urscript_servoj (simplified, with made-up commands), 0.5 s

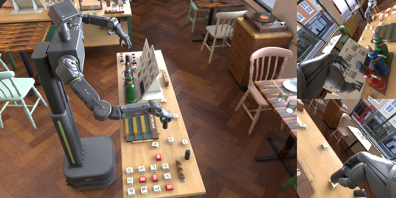R joints 46 46 -51 69 64 -46 -5, 623 -323 173, 1 0 -100, 95 31 1, 25, tips 13 20 104, 20 58 106, 6 57 105, -8 35 47, -18 35 43. L joints 106 97 -107 127 88 -53 0, 408 343 353, 0 0 -100, -87 50 0, 46, tips 13 -10 104, 20 -68 105, 5 -68 105, -9 -34 55, -18 -33 50. Torso joints 864. Base. Camera 389 -1374 1312, 9 74 -66, 99 -12 -1
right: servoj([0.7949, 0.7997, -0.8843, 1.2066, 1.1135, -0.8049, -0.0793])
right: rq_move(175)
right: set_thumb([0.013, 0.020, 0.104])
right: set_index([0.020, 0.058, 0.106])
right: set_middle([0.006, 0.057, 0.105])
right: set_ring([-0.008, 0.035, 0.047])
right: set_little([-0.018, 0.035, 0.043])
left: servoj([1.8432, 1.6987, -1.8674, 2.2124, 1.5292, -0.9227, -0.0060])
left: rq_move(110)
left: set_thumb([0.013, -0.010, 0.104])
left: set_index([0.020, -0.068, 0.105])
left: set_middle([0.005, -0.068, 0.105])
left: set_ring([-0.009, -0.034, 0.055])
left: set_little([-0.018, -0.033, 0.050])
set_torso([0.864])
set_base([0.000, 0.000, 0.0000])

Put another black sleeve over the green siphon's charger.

right: servoj([0.7965, 0.7962, -0.8823, 1.1907, 1.1263, -0.8019, -0.0967])
right: rq_move(222)
right: set_thumb([0.014, 0.036, 0.100])
right: set_index([0.019, 0.049, 0.103])
right: set_middle([0.005, 0.049, 0.102])
right: set_ring([-0.009, 0.035, 0.047])
left: servoj([1.8434, 1.6886, -1.8669, 2.2157, 1.5201, -0.9245, 0.0099])
left: set_little([-0.017, -0.033, 0.050])
set_base([-0.021, 0.055, 0.0001])
